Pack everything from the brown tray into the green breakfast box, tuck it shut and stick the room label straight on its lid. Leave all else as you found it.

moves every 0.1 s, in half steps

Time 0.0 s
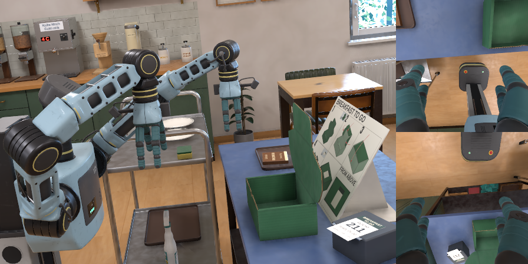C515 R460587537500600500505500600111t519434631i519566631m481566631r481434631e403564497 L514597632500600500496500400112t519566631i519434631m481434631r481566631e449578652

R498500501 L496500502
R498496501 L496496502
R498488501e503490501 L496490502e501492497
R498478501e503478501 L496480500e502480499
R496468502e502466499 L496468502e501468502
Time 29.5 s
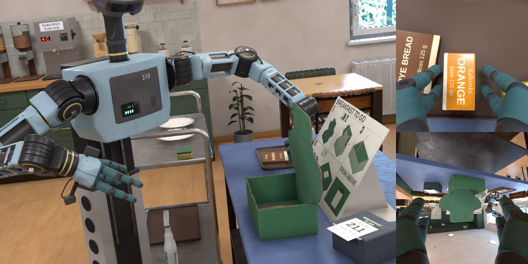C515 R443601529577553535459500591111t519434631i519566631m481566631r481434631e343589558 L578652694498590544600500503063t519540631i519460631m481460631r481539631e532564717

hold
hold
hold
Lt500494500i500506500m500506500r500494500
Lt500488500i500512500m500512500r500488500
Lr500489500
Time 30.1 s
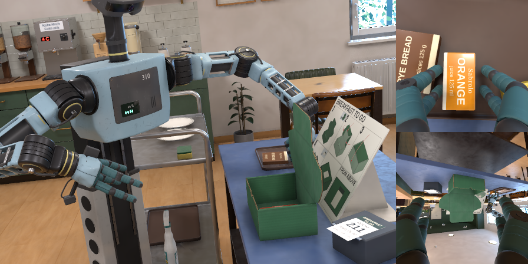C515 R443601529577553535459500591111t519434631i519566631m481566631r481434631e343589558 L578652694499590544600500503054t519535631i519464631m481464631r481535631e532564717

Lt500497499i500505499m500506499r500494499
Lt500493498i500512497m500512497r500488497
Lt500488497i500519495m500519495r500481495
Lt500487497i500519495m500519495r500480495
hold
hold
Lm500519495
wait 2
L498490501
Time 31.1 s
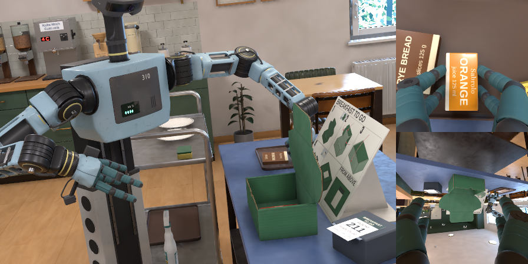C515 R443601529577553535459500591111t519434631i519566631m481566631r481434631e343589558 L578652694499590544600500503043t519529630i519470631m481470631r481529630e532564717

L498458501
L494426496
L482406480500506500500
L466410461500514500500
L447432434500522500500
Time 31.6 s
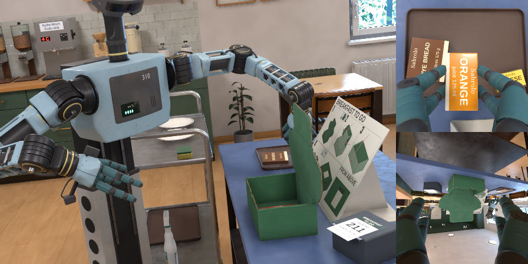C515 R443601529577553535459500591111t519434631i519566631m481566631r481434631e343589558 L574635689502590543600499498043t519529630i519470631m481470631r481529630e529562722

L434456414501526502500
Re499500498 L423474401501530502500e521486468
L422480397501532502500
L420482398501532502500
L418482399501532502500
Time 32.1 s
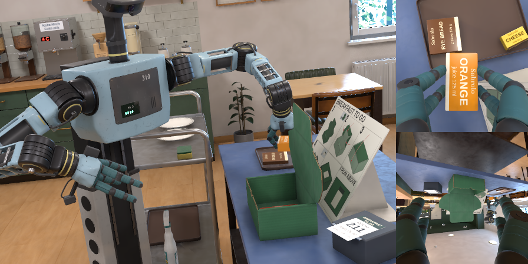C515 R443601529577553535459500591111t519434631i519566631m481566631r481434631e343589558 L558630667512590543597499474043t519529630i519470631m481470631r481529630e533559716

L417484397501532502500
L419484396499532503500
L424484394499534503500e531482404
L432486391499536503500e526478393
L441488386500538500500
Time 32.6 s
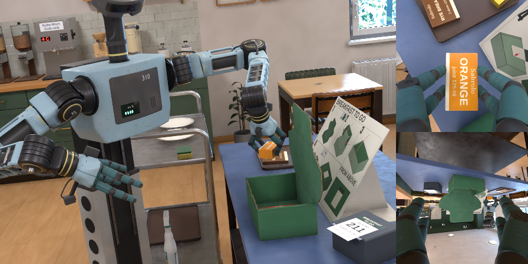C515 R443601529577553535459500591111t519434631i519566631m481566631r481434631e343589558 L542626642522590538586500450043t519529630i519470631m481470631r481529630e540555696

L451490384500542500500
L464492384498544501500
L477494387499546503500
L487496391499546503500
L494498392498546501500
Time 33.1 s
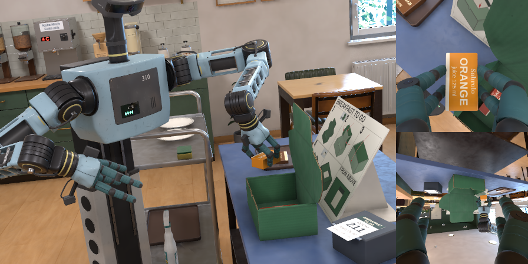C515 R443601529577553535459500591111t519434631i519566631m481566631r481434631e343589558 L536625616534589530564501423043t519529630i519470631m481470631r481529630e540553672

L500498394498546501500
L504498395497546499500
L505500396496546500500
L505500396496546500500
L505500396498546501500
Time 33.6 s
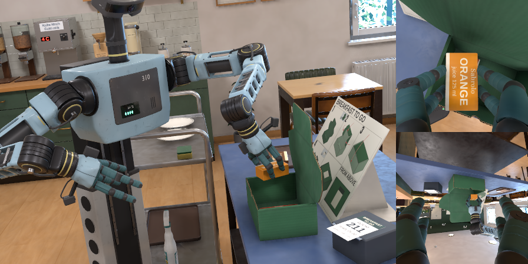C515 R443601529577553535459500591111t519434631i519566631m481566631r481434631e343589558 L538625592541590516534501406043t519529630i519470631m481470631r481529630e536554656

L505498396498546501500
L507498396497546499500
L506498403497544499500
L503498435497532499500
L502498471
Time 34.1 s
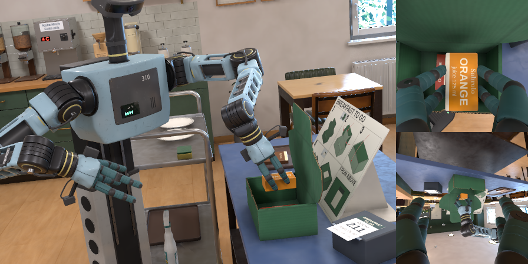C515 R442601529577553535459500591111t519434631i519566631m481566631r481434631e343589558 L539625571544590503505501400043t519529630i519470631m481470631r481529630e529556643

hold
L501500502
hold
hold
L503530503t500492499i500514497m500515497r500486497
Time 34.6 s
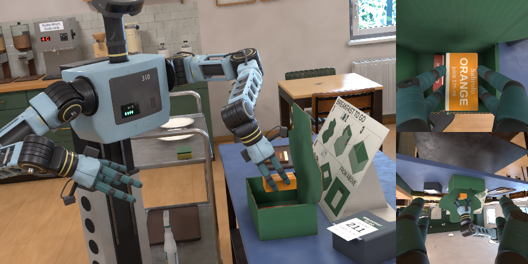C515 R443601529577553535459500591111t519434631i519566631m481566631r481434631e343589558 L539625571544590502503500400043t519529630i519470631m481470631r481529630e529556643

L509562505t500497499i500505499m500505499r500495499
L513584505t500499500i500501500m500501500r500499500
L513586505t500499500i500501500m500501500r500499500
L511584506t500499500i500501500m500501500r500499500
L509578505e486540484
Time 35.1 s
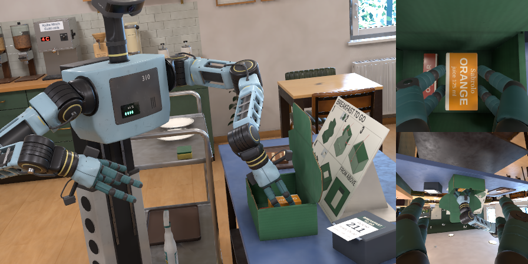C515 R443601529577553535459500591111t519434631i519566631m481566631r481434631e343589558 L542644571544590502504501400046t519530631i519468631m481469631r481530631e527565641

L506564504t500498500i500504500m500504500r500496500e487528491
L505548502t500494500i500510499m500510499r500491499
L503526503t500492499i500513498m500513498r500488498
Lt500493499i500511498m500511498r500489498
L499500503t500495499i500507499m500507499r500492499
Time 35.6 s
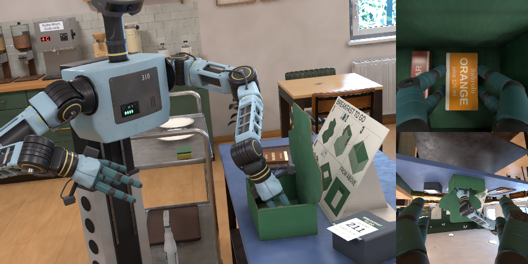C515 R443601529577553535459500591111t519434631i519566631m481566631r481434631e343589558 L543652571544590502504501400044t519529631i519470631m481470631r481530631e525570639

Lt500497499i500505499m500505499r500494499
Lt500498499i500504499m500504499r500496499
Li500503499m500503499r500497499
Lt500499500m500503499
L500498504t500497500i500505499m500505499r500495499
Lt500495500i500508499m500508499r500493499
Lt500494499i500509499m500509499r500491499
L500498504t500495499i500508499m500508499
Lt500496499i500506499m500506499r500493499
Lt500498499i500505499m500505499r500495499
Lt500498500i500504500m500503500r500497500
Lt500499500i500502500m500502500r500498500
Lt500499500i500501500m500501500r500499500
Lt500502500i500498500m500498500r500502500
Lt500504500i500496500m500496500r500504500
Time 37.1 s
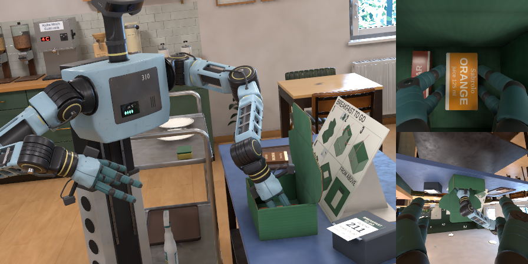C515 R442601529577553535459500591111t519434631i519566631m481566631r481434631e343589558 L543652571544590502504500400046t519531631i519468631m481468631r481531631e526570639

Lt500509500i500491500m500491500r500509500
Li500493500
Lm500495500
hold
Lr500501500
L499496503
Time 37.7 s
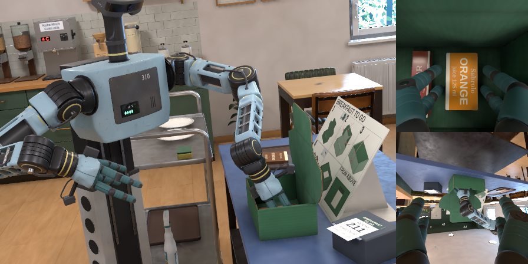C515 R443601529577553535459500591111t519434631i519566631m481566631r481434631e343589558 L543652571544590502504500400063t519539631i519461631m481461631r481539631e526570639

L497472503
L493430503
L486396504
L484378508
L483392530502498504500
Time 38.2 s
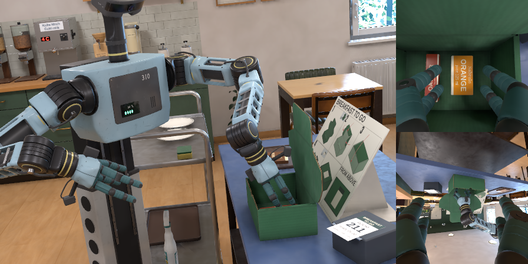C515 R443601529577553535459500591111t519434631i519566631m481566631r481434631e343589558 L541636572544590501503500400063t519540631i519461631m481461631r481539631e529561642

L484424569504496509500
L484456602507494515500
L486480623508494516500
L490492630509492515500
L493496633509492515500
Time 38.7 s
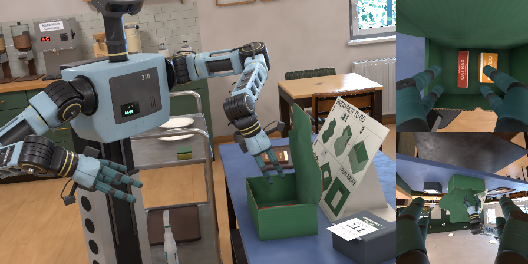C515 R443601529577553535459500591111t519434631i519566631m481566631r481434631e343589558 L537626593536593505506503400063t519540631i519461631m481461631r481539631e538553661

L500498632509492514500
L506498632507494515500
L512498631506494513500
L518498630505494511500
L525498630504494509500e485504628
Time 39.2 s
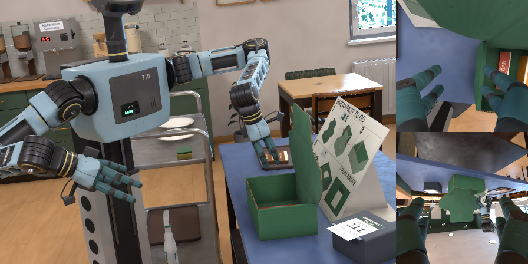C515 R443601529578553535459500591111t519434631i519566631m481566631r481434631e343589558 L539625622526596510510507401063t519540631i519461631m481461631r481539631e541553689

L533500628504494509500
L538500626503494507500
L546500624504494505500
L554502621503494501500
L561504617502494499500
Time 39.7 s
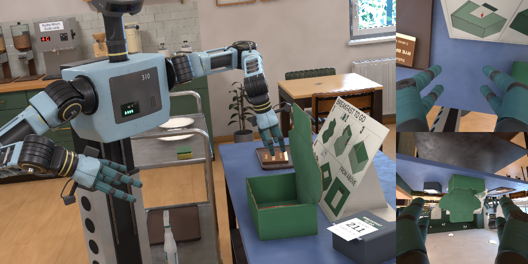C515 R443601529577553535459500591111t519434631i519566631m481566631r481434631e343589558 L548625649521597512514509401063t519540631i519461631m481461631r481539631e532558718

L569504611501494497500
L576504606500494496500
L584506600499494494500
L589508593498494492500e458518537
L597510585499494489500e472516524
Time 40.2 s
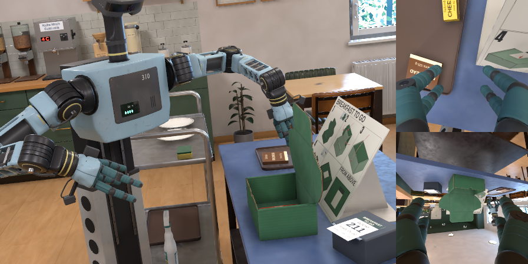C515 R443601529577553535459500591111t519434631i519566631m481566631r481434631e343588558 L566627672523597511519507402063t519540631i519461631m481461631r481539631e519563733

L604512577499496487500
L609514569500496485500
L614516560499496483500
L617518547498496481500
L619520538499496478500
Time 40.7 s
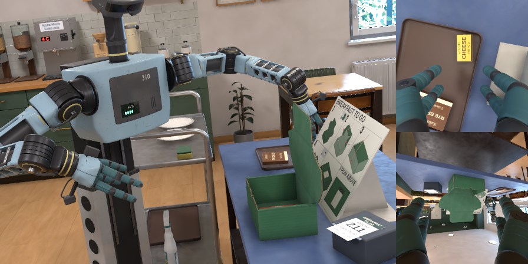C515 R443601529577553535459500591111t519434631i519566631m481566631r481434631e343589558 L591630687532594511523504403063t519540631i519461631m481461631r481539631e520563733

L606534528499498478500
L584556520498498481500
L553558515
L526538508500500491500
hold
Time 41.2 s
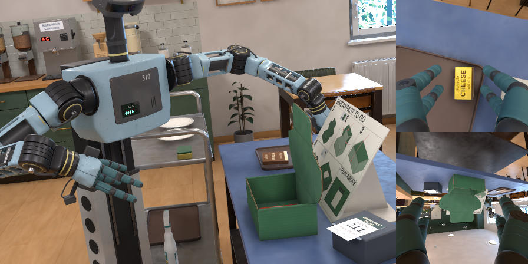C515 R443601529577553535459500591111t519434631i519566631m481566631r481434631e343589558 L609640691541590511524500403063t519540631i519461631m481461631r481539631e527562725

hold
hold
hold
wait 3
L497500499
hold
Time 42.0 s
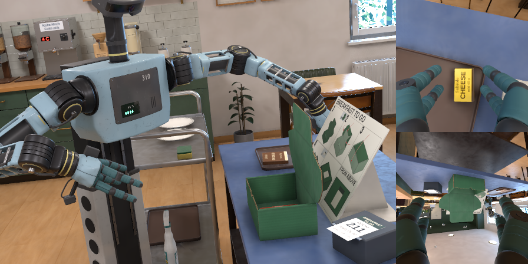C515 R443601529577553535459500591111t519434631i519566631m481566631r481434631e343589558 L609641691543590511524500403063t519540631i519461631m481461631r481539631e527562725

hold
L498498501
hold
L498502501
L499520503
L499540503
L500546504
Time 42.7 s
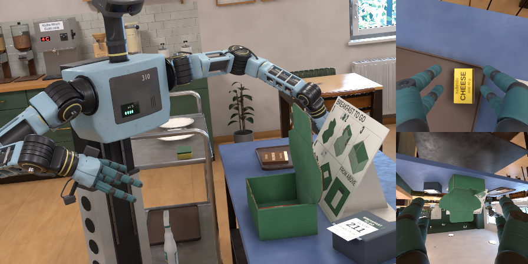C515 R443601529577553535459500591111t519434631i519566631m481566631r481434631e343589558 L609644691543590511524500403063t519540631i519461631m481461631r481539631e528563724

L497542503
L497526508
L495516509
L495512509
L495512504
